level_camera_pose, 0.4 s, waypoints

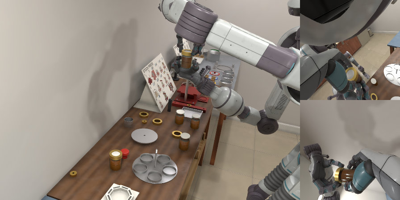R 207 420 1323, -14 -71 -69, -98 0 20, 48, tips 19 22 153, 34 90 154, 9 91 154. L 205 361 1318, 2 100 -2, -79 3 61, 49, tips 23 -25 153, 34 -94 154, 9 -93 155. Base. Camera 862, 3 43 90, 100 -7 0
R552605581486429431402500520048t500500500i500500500m500500500 L551590579502600498421503561049t500500500i500500500m500500500 B500500500

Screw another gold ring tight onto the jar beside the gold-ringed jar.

R552605581487429430402500518035t499500500i500499500m500499500 L551590579503600498419504558034t497467490i498519496m500516496
